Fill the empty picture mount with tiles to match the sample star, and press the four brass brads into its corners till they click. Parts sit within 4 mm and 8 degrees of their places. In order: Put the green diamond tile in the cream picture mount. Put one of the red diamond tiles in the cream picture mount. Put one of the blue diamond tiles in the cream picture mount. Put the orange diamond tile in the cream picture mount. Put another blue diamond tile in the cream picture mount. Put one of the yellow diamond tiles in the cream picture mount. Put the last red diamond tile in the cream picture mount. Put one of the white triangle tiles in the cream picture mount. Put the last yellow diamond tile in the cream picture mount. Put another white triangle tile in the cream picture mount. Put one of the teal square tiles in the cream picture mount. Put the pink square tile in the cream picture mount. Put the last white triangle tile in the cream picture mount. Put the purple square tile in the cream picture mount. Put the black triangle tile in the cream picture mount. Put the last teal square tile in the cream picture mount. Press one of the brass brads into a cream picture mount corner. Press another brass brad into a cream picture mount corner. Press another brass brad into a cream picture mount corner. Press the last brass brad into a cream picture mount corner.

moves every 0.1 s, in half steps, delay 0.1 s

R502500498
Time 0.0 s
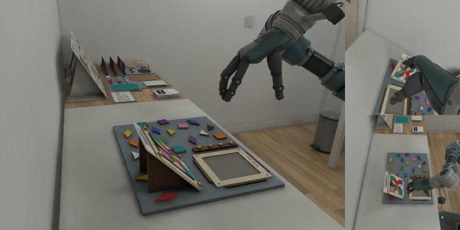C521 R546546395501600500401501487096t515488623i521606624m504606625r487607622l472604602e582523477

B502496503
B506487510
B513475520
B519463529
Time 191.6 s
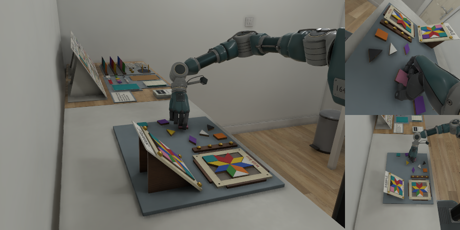C521 R515615507500600500507500400022t517521607i517572608m507544574r490540566l479539559e580538558

Rt500499500i500499500
Rt499499499i500498499m500500499r500500499
R504496499t499502499i500497498m500500497r500500497l500500497
R503480497
R506464489t501504499i501496499m500500497r500500497
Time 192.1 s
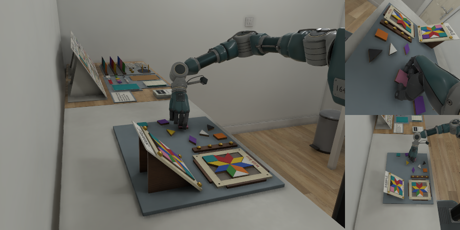C521 R515615507500600500508500400021t516521606i517570608m507544574r490540565l479539559e580538558

R514458462502496500500m500500497r500500497l501501498
R524462433500494500500m500500497r500500497l501501498e489488496
R528476412500492500500i500495499m500500497r500500497l500501498e483496489
R530490403500492500500m500500497r500501498l500500498e476506485
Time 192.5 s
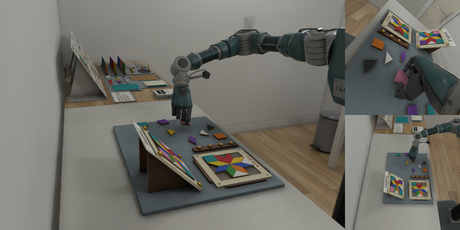C521 R517608501500600501509501400020t517522606i517570608m507544569r490540561l479540555e581536558

R534500401500490500500e469510478
R533498399498490500500m500500497r499501499l500501498
R534500401498492500500
R534500401500492500500r500501499
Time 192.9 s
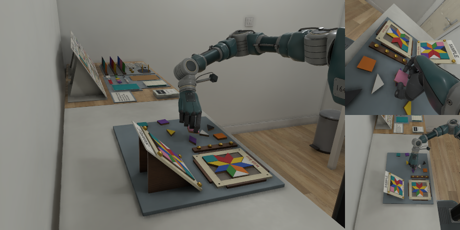C521 R523606477500600501517501401019t517523606i517570608m507544566r490541559l479541553e574537553

R534498401500490500500
R531498399500490500500e454508457
R532498401498492500500e452508449
R532498401498492500500e453508445
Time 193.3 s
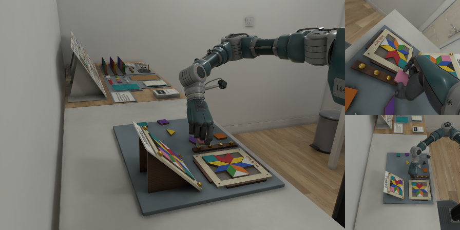C521 R530606456500600501524501403019t517523606i517570608m507544564r490542558l478541552e564540544

R534498403500490500500
R532500401500490500500
R531506405498492500500
R529510416498494500500e466510436
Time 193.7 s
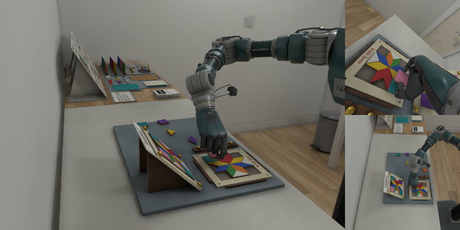C521 R536606434500600501530501405019t518523606i517570608m507544564r490542558l478541552e553542530

R521516438
R514518460500498500500
R508514482
hold
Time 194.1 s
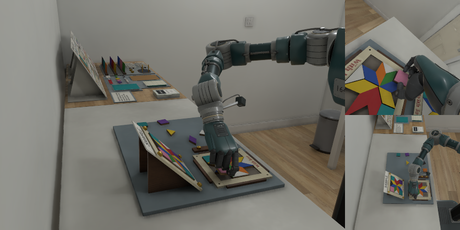C521 R540610420501600501533501406019t518523606i517570608m507544564r490542558l478541552e547545519

Rt498502499r499501499
hold
hold
R502500500501500496500
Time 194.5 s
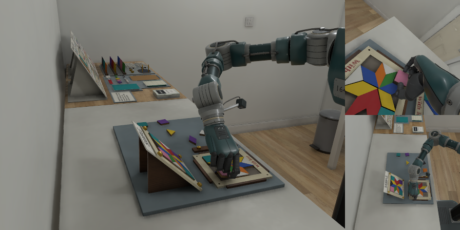C521 R541611419501600500534500406019t517523607i517570608m507544564r490542557l478541552e547545518

R500498500502498489500
R496498499504496483500
R496498499506496478500
R498500498506498480500
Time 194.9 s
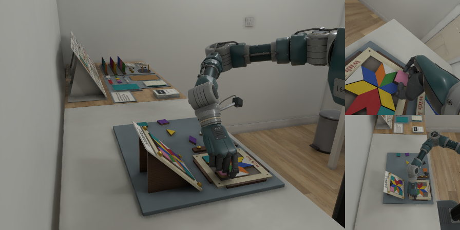C521 R540610419508600502535499406019t516523607i517570608m507544564r490542557l478541552e547546517

R500500500503498487500
R502498500503498493500
hold
hold
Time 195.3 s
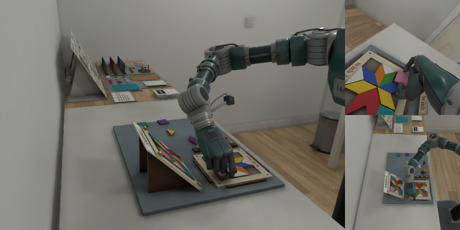C521 R540610420519598505536498407019t516523607i517570608m507544564r490542557l478541552e546548514

hold
R503502497500504498500
R503506497502508498500
R504510499
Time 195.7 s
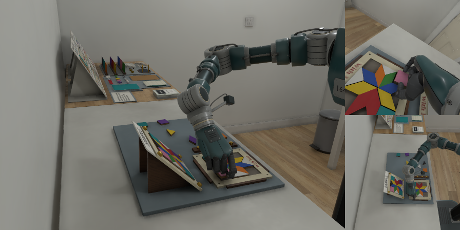C521 R540611419520598505535498406019t516523607i517570608m507544564r490542557l478541552e546548514

R502510500
R502506500
R504502501
R505500505
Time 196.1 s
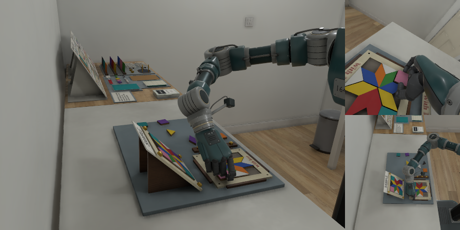C521 R540612419521598505533498406019t516523607i517570608m507544564r490542557l478541552e546549514

R506500507
R505502505
hold
R502504500
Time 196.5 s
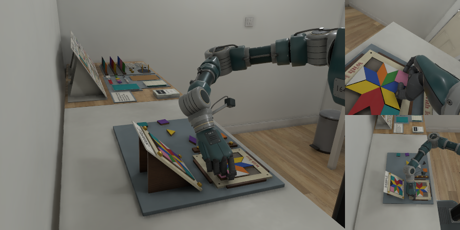C521 R541613421521598505533498406019t516523607i517570608m507544564r490542557l478541552e547549515

R502504498
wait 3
Rt500502499i501496498
Rt500501500i500498500
Rt500499500i500501500
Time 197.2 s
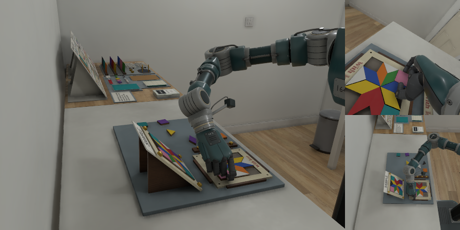C521 R541613421520598506533498406019t517523606i517570608m507544564r490542557l478541552e547549515

R504502499
Rt500497500i500503500
Rt499497501
Rt497495501i499504500
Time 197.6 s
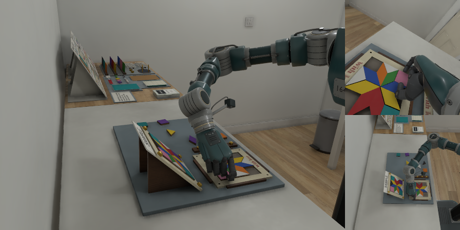C521 R541613421520598506533498406021t517522606i517572608m507544564r490542557l478541552e547549515

Rt497495501
Rt498495501
Rt500495501
R500500502t501496500
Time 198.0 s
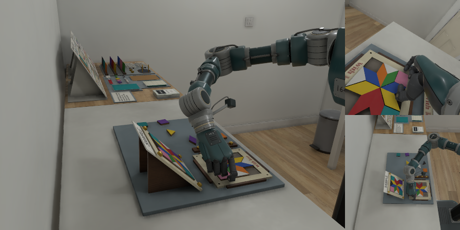C521 R541613420520598506533498406026t515518606i516575608m507544564r490542557l478541552e547549515

R502484502
R501466506500504500500t500497500e501480514
R499460533498522502500t500501500i500501500m500499503r500499502l500499502e515468552
R494468567497542507500t501503499i500501499m500500506r500498504l500498503
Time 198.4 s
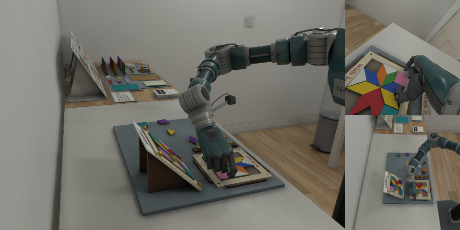C521 R541610421520598505532499405030t515515607i516575608m507544564r490542557l478541552e547547516

R491484592498556509500i500500499m500500506r501497504l501498503
R489498603500562508500m500500506r501498504l501498503
R489504603502564508500l501499503
R489506601504566507500m500500503r500500502
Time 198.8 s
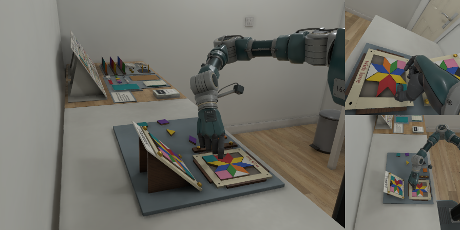C521 R538606440515599498494499400027t516518606i516576608m507544571r490539562l479539556e559541539

R491504598504566507500r500500502l500500502
R489504599504564507500
R489506601506564507500
R489506601508566507500r499501501l500501501
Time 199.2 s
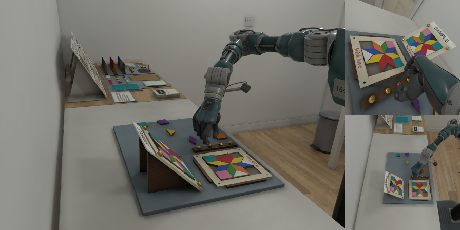C521 R535607462507600495447499415027t516518606i516576608m507544574r491539565l479538558e578536557

R488504597507564505500
R488504588507558505500
R490504568507546503500
R494502546504532501500
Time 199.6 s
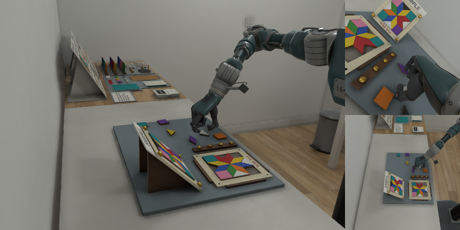C521 R533608484501600498414500449027t516518606i516576608m507544574r490540566l478539559e593532564

R496502521504516501500
R501500506
hold
R502498498500500500500
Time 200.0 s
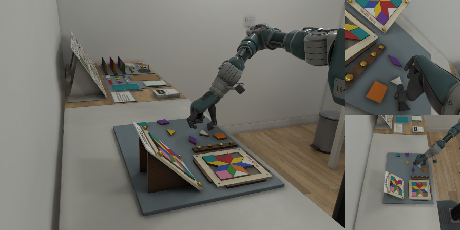C521 R531609490500600501407500462027t516518606i516576608m507544574r490540566l478539559e596531565

R502500498t500502500i500497500
R505512503t501504500i501495500
R508522507
R505526505t500502500i500499500
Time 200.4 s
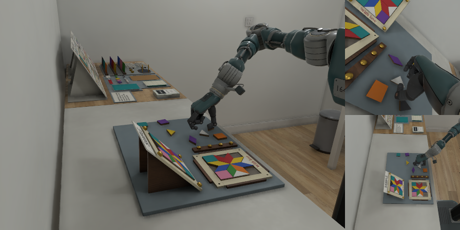C521 R532610491500600501407500463022t517521606i517572607m507544574r490540566l478539559e596531565

R504526501t499503500i500496499m500500499
R504516499502500500500t500499500i500499500m499500500
Rt500501500i500498500
Ri500501500m500500501
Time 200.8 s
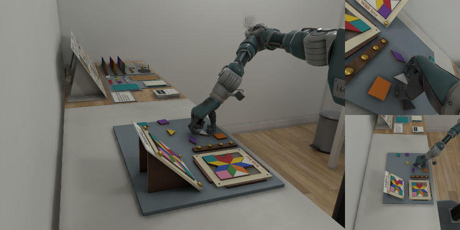C521 R532615492500600501407501462019t517522606i517570607m506544574r490540566l478539559e595532565

Rt500501500i500501500
Rt500502500i500498500
Rt501505500i500496500
Ri501496500
Ri501496500
Rt500502500i500496500
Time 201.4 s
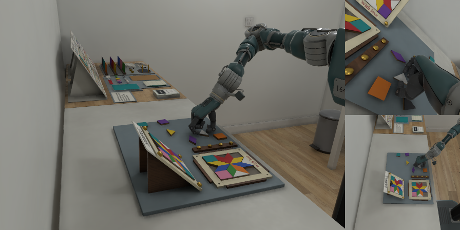C521 R532615492500600501407501462013t517527606i517567607m506544575r490540566l478539559e595532565

Ri500496500
Rt500499500i500499500
R502500500t500501499i500498499m500500497r500500498l501500498
R502496500t500502498i500498498r500500497
